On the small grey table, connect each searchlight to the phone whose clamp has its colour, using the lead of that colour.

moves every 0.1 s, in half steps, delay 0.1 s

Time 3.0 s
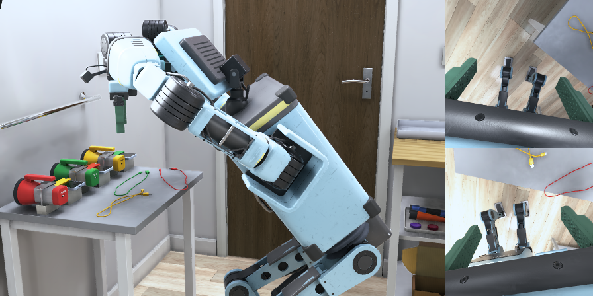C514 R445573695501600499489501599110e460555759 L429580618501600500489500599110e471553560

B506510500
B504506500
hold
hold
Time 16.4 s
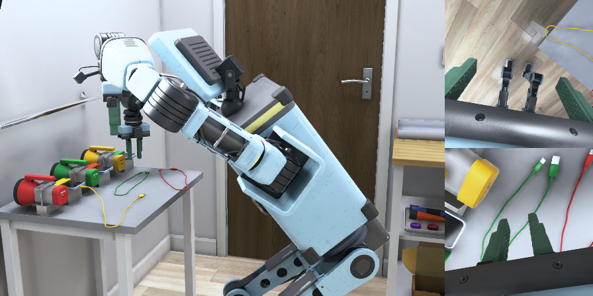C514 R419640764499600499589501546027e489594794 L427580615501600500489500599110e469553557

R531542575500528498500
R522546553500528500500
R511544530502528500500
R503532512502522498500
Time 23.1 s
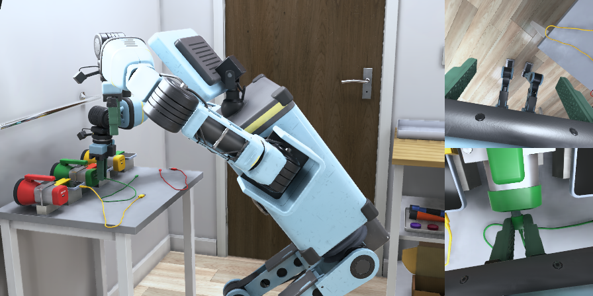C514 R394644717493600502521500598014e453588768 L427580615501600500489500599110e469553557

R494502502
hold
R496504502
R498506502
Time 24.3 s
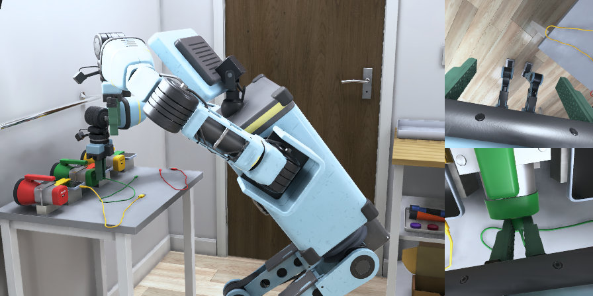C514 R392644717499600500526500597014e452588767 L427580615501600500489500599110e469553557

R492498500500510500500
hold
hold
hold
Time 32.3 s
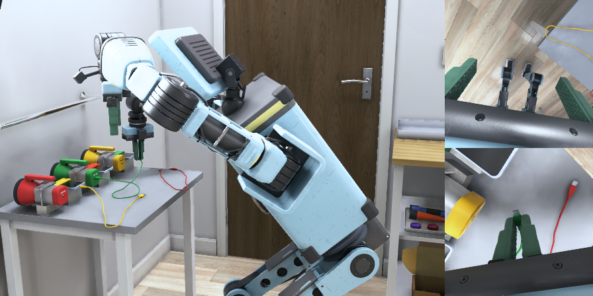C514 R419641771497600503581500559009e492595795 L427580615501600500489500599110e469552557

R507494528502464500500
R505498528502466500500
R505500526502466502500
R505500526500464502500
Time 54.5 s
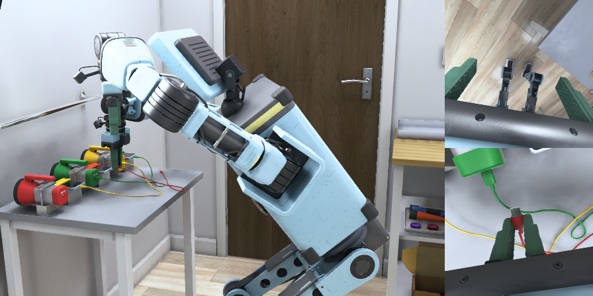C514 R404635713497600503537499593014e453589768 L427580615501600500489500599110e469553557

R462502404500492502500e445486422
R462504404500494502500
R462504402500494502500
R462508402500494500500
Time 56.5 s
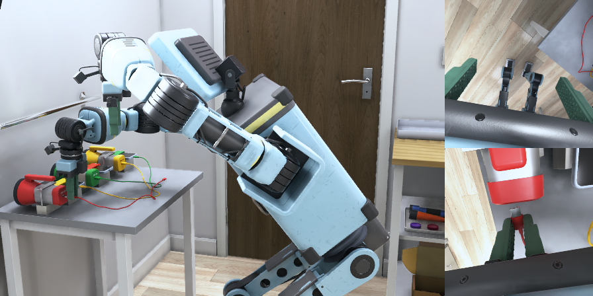C514 R379644669494600503523498597014e433592724 L427580615501600500489500599110e469553557

R488498507
R490500506
R492500504
hold
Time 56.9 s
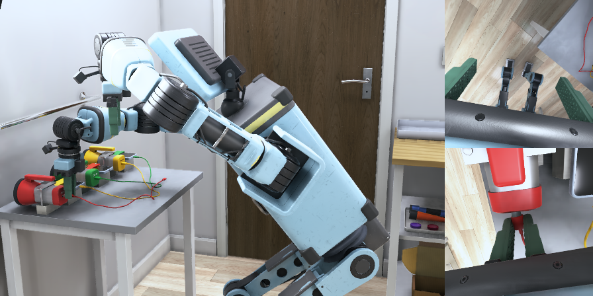C514 R377644670494600502521499598014e433592724 L427580615501600500489500599110e469553557

R496502502
R496506502
R498508504
R498506506
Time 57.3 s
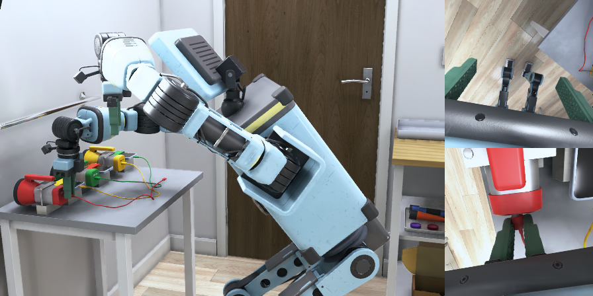C514 R377644670494600502521499598014e433593724 L427580615501600500489500599110e469553557

R500502506500500498500
R500500508500502496500
R500500508500504494500
R498498508500508494500
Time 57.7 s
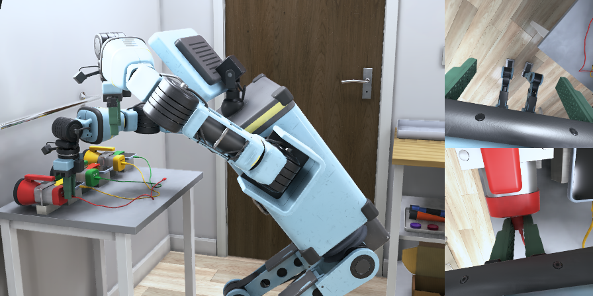C514 R377644671495600502521499598014e433593724 L427580615501600500489500599110e469553557

R498498506500510494500
R496498504500512496500
R492498502500512498500
R492498500500510500500
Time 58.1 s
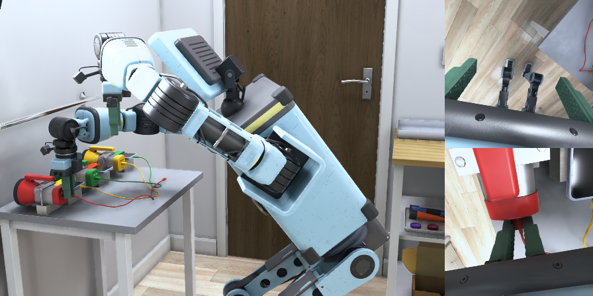C514 R376644671500600501528499596014e433593721 L427580615501600500489500599110e469553557

R494498500
hold
hold
R492500502
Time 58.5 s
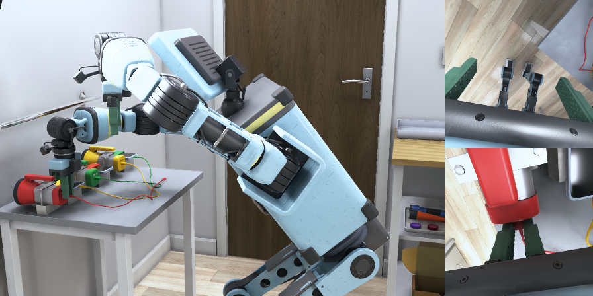C514 R376644671500600501531499595014e433593721 L427580615501600500490500599110e469553557

R488500503500502500500
R484500505
R482500505502500504500
R482500505
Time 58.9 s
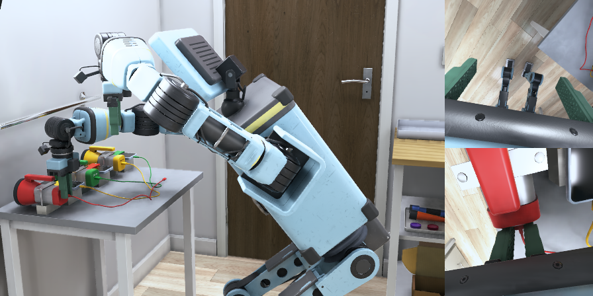C514 R374644672501600502531498595014e433593719 L428580615500600500489500599110e469553557

R480500507
R478500507
hold
R486500505500500506500
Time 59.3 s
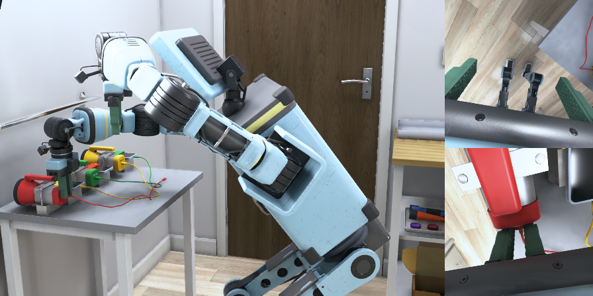C514 R374644672502600502531498595014e433593717 L428579615500600500489500599110e469553557

R494500502498500504500
R498500500
R502500500
hold
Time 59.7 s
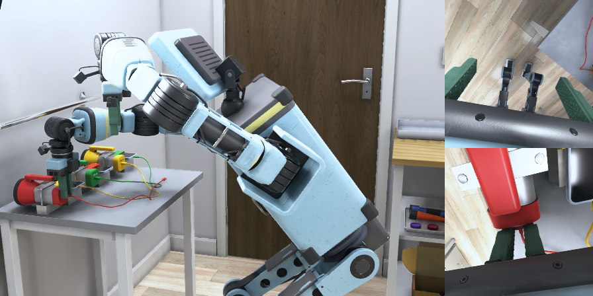C514 R374644672501600501531499595014e433593719 L427580615501600500489500599110e469553557

hold
hold
R500500500500500500512
hold
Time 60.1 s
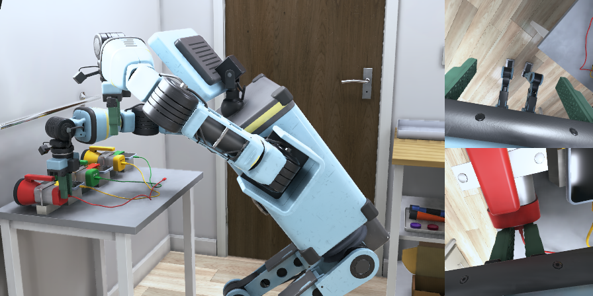C514 R374644672500600501531499595015e433593720 L427580615501600500489500599110e469553557

hold
R500498500
R508488504500502500500
R518476511500506500500
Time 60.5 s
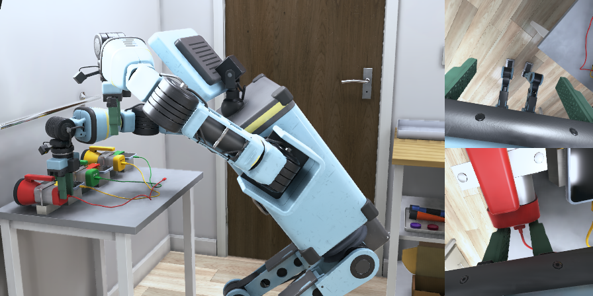C514 R375643672500600501532499595026e433593721 L427580615501600500489500599110e469553557

R535472530500518500500
R550476546500528500500
R559482561500534500500e524484597
R565486567500536500500
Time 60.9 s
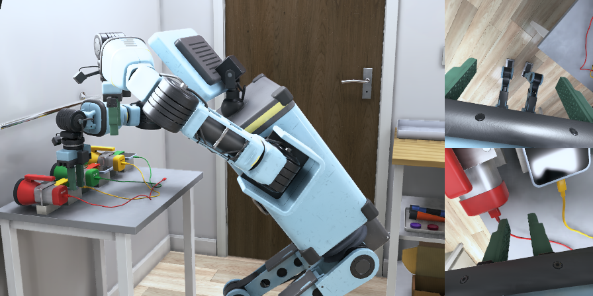C514 R385638680500600501548500588026e436590736 L427580615501600500489500599110e469553557

R567490571500536498500
R563492573500536498500
R563496577500538500500
R563496575500536500500
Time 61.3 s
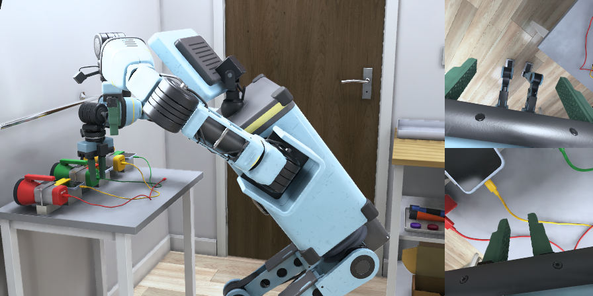C514 R399637696500600500570500571026e444589757 L427580615501600500489500599110e469553557

R561496575500536498500
R561498577500536498500
R559500577500536500500e565504575
R559502579500536500500e569502569
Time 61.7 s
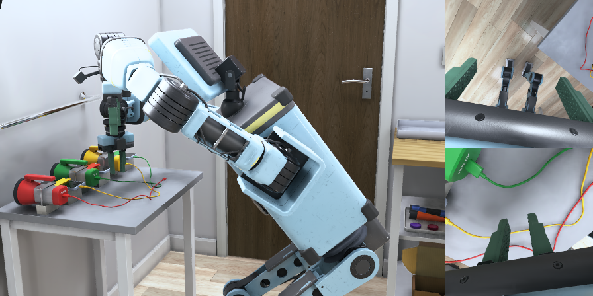C514 R412636712500600500587500550026e457590773 L427580615501600500489500599110e469553557

R559504577500536500500
R559506577500536500500
R557508577500536498500
R555510576500534498500
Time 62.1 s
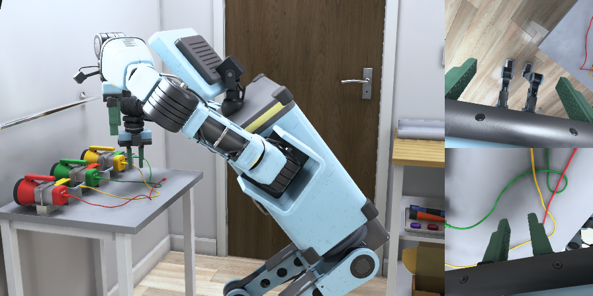C514 R425637729500600500597500525026e474593787 L427580615501600500489500599110e469553557

R555516576500534500500
R555522574500536500500
R553532572500536500500
R547540566500534500500
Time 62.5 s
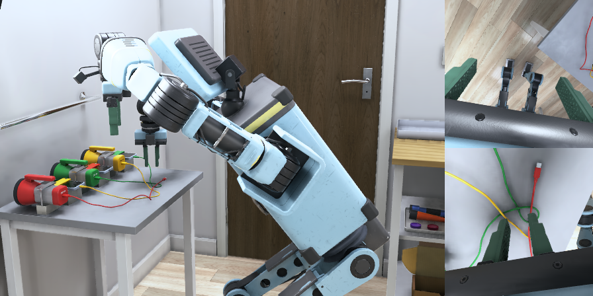C514 R436641743500600499600500502026e489596794 L427580615501600500489500599110e469553557

R534544548502534498500
R521542527500534498500
R507532512500524500500
R502520504500512500500
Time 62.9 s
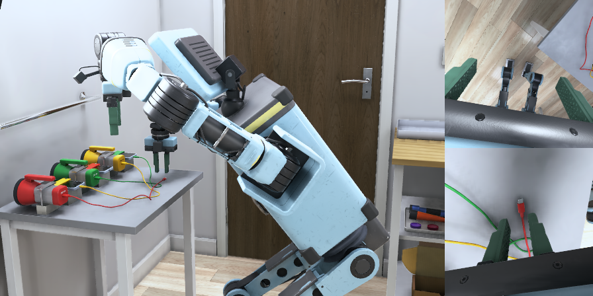C514 R442651752500600500597500475026e504599798 L427580615501600500489500599110e469553557

R500508500500506500500
hold
hold
R504512500500504500495
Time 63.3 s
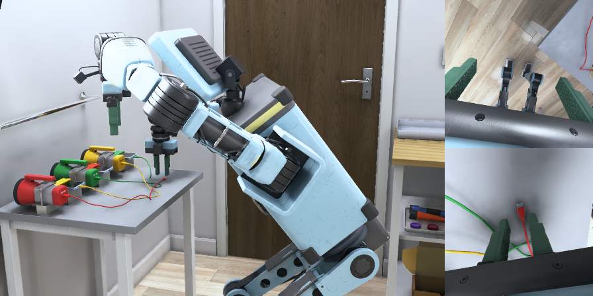C514 R442652752500600500596500473026e504599798 L427580615501600500489500599110e469553557

R508524502500510500500
R508524502
R502518500
R500512500
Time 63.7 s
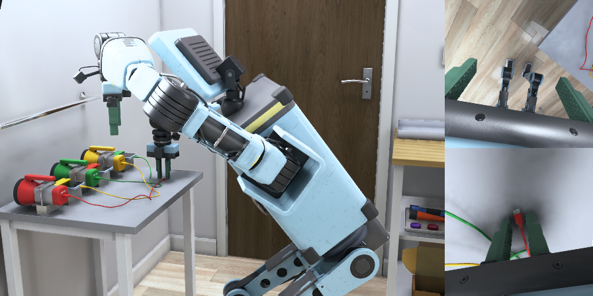C514 R444656752500600500595500468021e505600798 L427580615501600500489500599110e469553557

R500506500
hold
hold
R500500500500500500479
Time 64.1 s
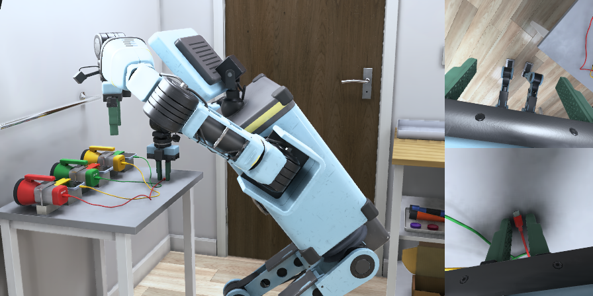C514 R444657752500600500595500469021e505600798 L427580615501600500489500599110e469553557

hold
hold
hold
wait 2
R498484498500498500500
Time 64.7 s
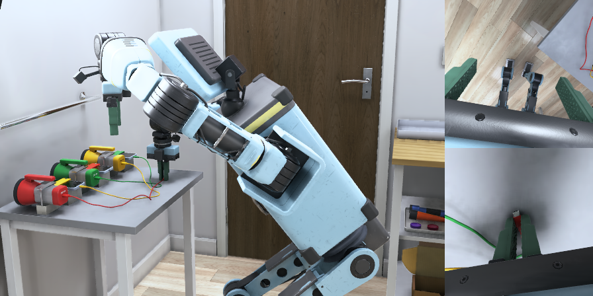C514 R444657752500600500595500469008e505600798 L427580615501600500489500599110e469553557

R498468498500494498500
R496460498500484496500
R494462496500472494500
R490462494500466492500
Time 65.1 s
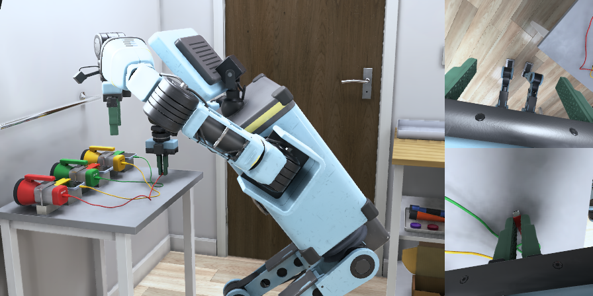C514 R443650751502600500598498480008e503599797 L427580615501600500489500599110e469553557

R486464493500466492500
R482466489502464492500
R479468487502464492500
R475474487502464492500
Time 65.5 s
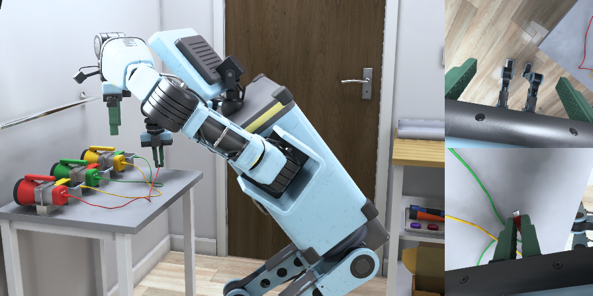C514 R440643750507600502600493504008e496598796 L427580615501600500489500599110e469553557

R473478485502464492500e451484484 Le500502500
R469484485504464492500
R467484485504464492500
R467490485504466492500
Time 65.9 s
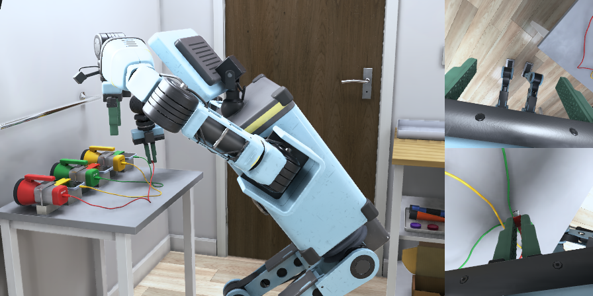C514 R433638746513599507593485533008e483595791 L427580615501600500489500599110e469553557

R465494484504466494500
R463498482506464494500
R465498484506464494500
R463500484506464496500
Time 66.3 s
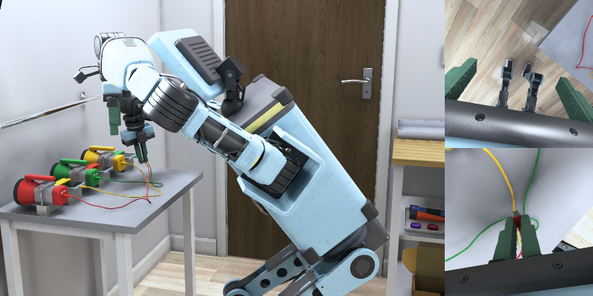C514 R426637743515598514582480553008e475593787 L427580615501600500489500599110e469553557

R463502484506464496500
R463504486506464496500
R463504486506466496500e465488472
R460506488508464496500e467480473
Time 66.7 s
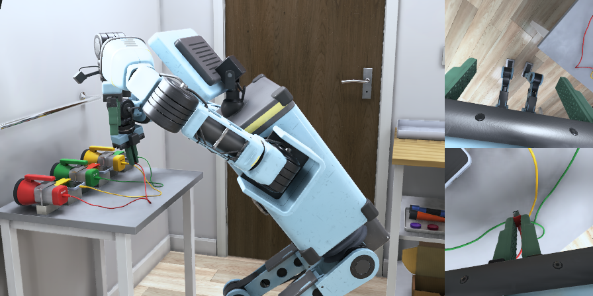C514 R416638740513596523562474574008e464591780 L427580615501600500489500599110e469553557

R460508490508464498500e471480473
R460512492508464498500e475488477
R460514494506466498500
R462520498508466498500
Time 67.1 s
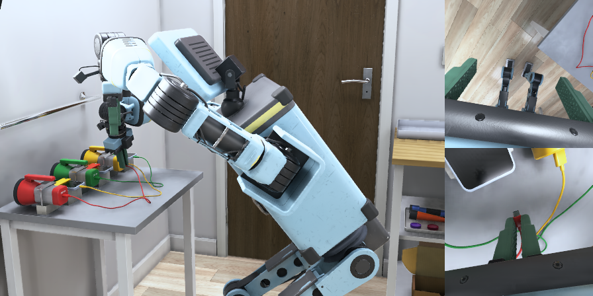C514 R409640738508595531542469585008e460589775 L427580615501600500489500599110e469553557

R466522503508468500500
R476518503504476500500
R488512503502486500500
R496506502
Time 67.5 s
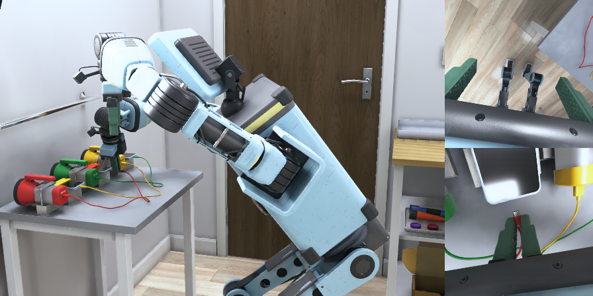C514 R402644739502593536524465591008e456590772 L427580615501600500489500599110e469553557

hold
R500500500500500500500
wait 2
R494500504504500498500
R488500505508500496500
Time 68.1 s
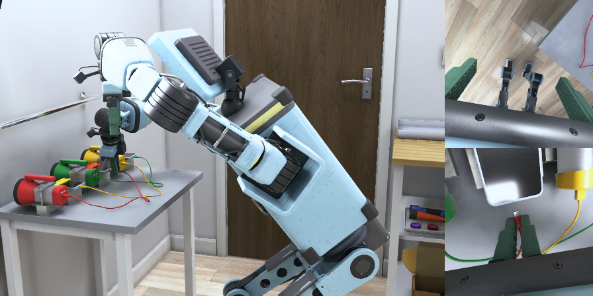C514 R402644739501593536523464591008e456590772 L427580615501600500489500599110e469553557

R488500505
R490502506
R494502506
hold
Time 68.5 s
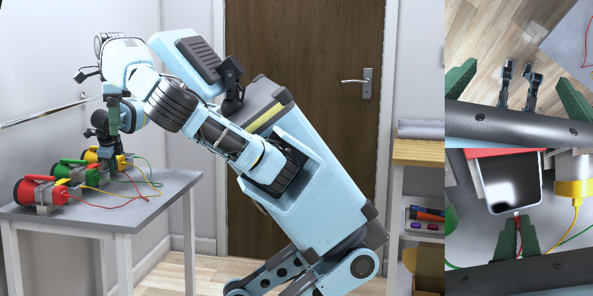C514 R400644741503592539522461589008e454590770 L427580615501600500489500599110e469553557

R496502502
R496504502
R496506502
R498506504
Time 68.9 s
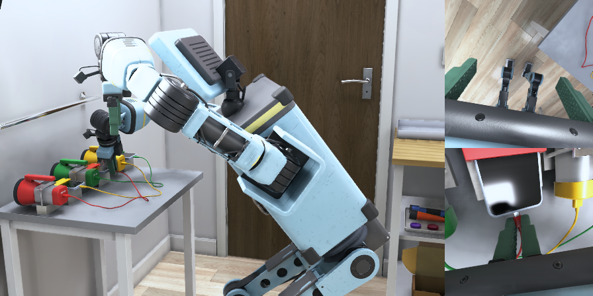C514 R400645741503592539522461589008e454590770 L428580615500600500489500599110e469553557

R498504506500498498500
R500502508500500496500
R500502510500504496500
R498500510498508494500
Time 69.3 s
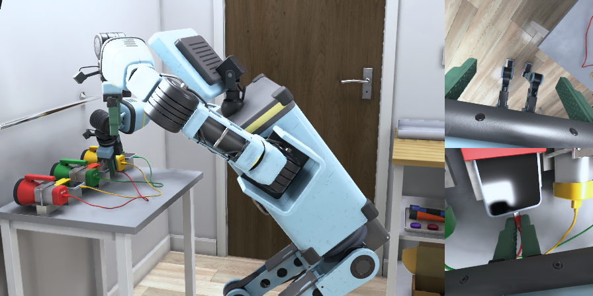C514 R400644741505592539521461589008e454590770 L427580615501600500489500599110e469553557

R498500506498510494500e496492494
R494500504500512496500
R492500502502512498500e489488485
R490500500502508500500e491486488
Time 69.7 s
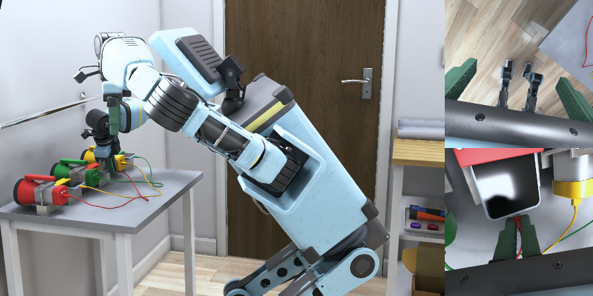C514 R399644741511592537526461588008e453589769 L427580615500600500489500599110e469553557

hold
R494500502500502502500
hold
hold
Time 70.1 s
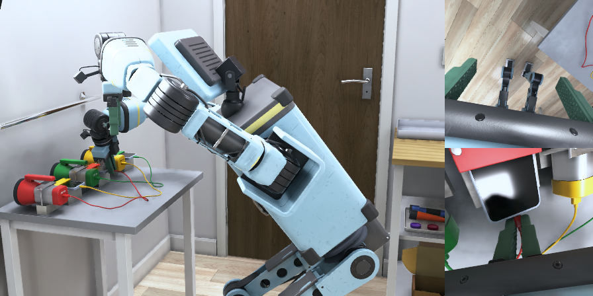C514 R399644741513592537529460587008e452588767 L427580615500600500489500599110e469553557

R492500502
R490500504
R488500503
R488500503
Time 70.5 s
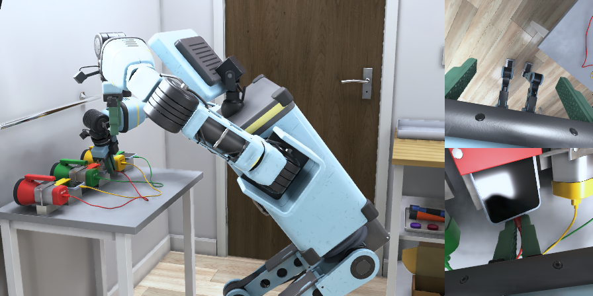C514 R398644741513592537529460587008e452588767 L428580615500600500489500599110e469553557

R486500505
hold
R490500504
R496500502500500502500
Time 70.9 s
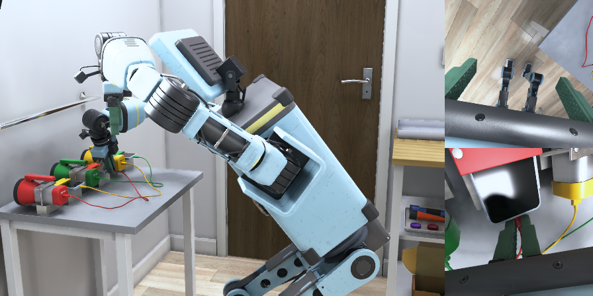C514 R398644741514592537529460587008e451588766 L428580615500600500489500599110e469553557

R498500502
R498500500
hold
R498500500
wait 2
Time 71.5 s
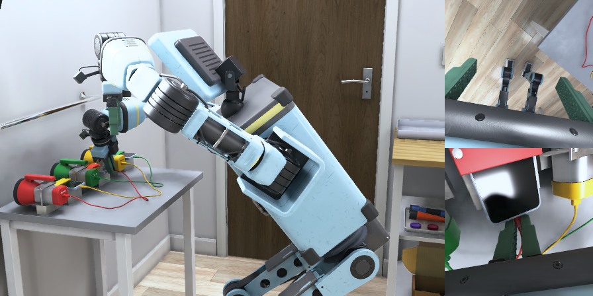C514 R398644741513592537529460587008e452588767 L427580615501600500489500599110e469553557

R500500500500500500522
hold
hold
R500498500
R502484500
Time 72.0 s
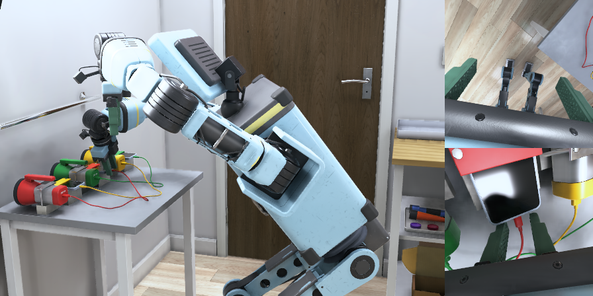C514 R398644741514592537529460587030e452588767 L427580615501600500489500599110e469553557

R504468498e504476498
R510452496e508460498
R516444495
R526444493
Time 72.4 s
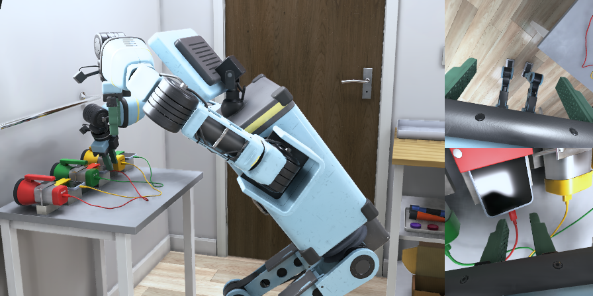C514 R400636741513592537529461587030e453581767 L427580615501600500489500599110e469553557

R532446489500500500540
R539450488500500500540
R543456486500500500540
R543462488500500498540
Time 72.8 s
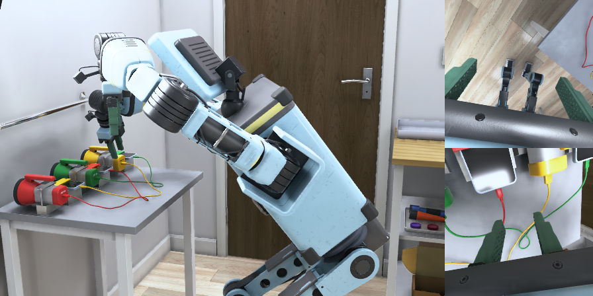C514 R407625738513592537529461587054e457578770 L427580615501600500489500599110e469553557

R539470488500500498540
R528480489500500500534e510486504
R518490495e508486502
hold
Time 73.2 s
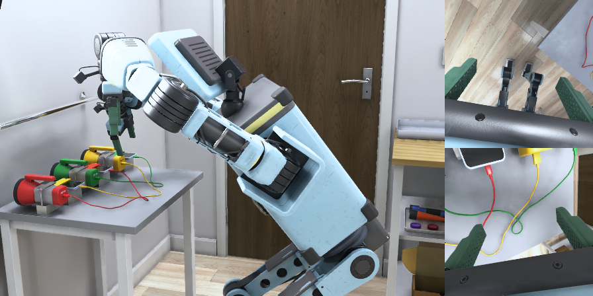C514 R414619736513592537528461587110e459575771 L427580615501600500489500599110e469553557

hold
hold
hold
hold
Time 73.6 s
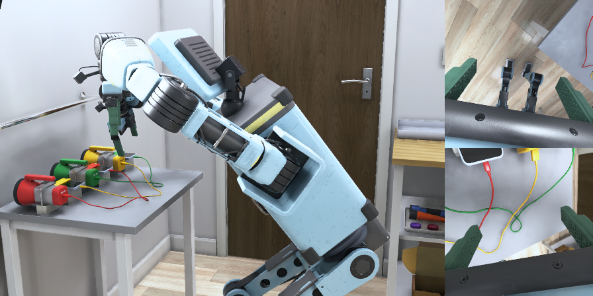C514 R415619736513592537528461588110e459575771 L427580615501600500489500599110e469553557

hold
hold
hold
hold
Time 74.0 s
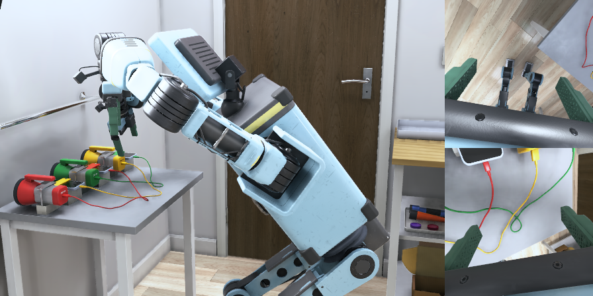C514 R415619736513592537528461587110e459575771 L427580615501600500489500599110e469553557

hold
hold
